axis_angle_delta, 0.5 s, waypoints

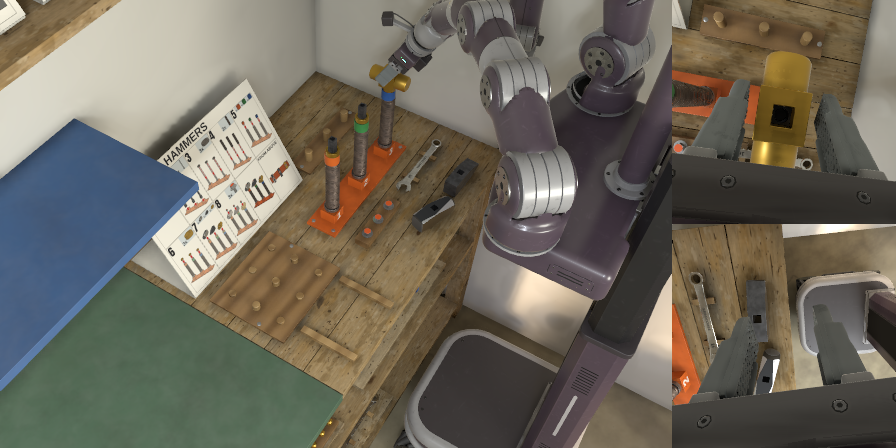R 257 -282 256, 0 -16 -99, -100 -8 1, 46. L 530 -214 275, 52 0 -86, 1 -100 0, 54. Base. Camera -85 1026 1452, 32 -53 -79, -85 -53 1

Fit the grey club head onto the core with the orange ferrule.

right position: 0.0 0.0 0.0
left position: 0.1 3.6 7.7
base: 0.0 0.0 0.0
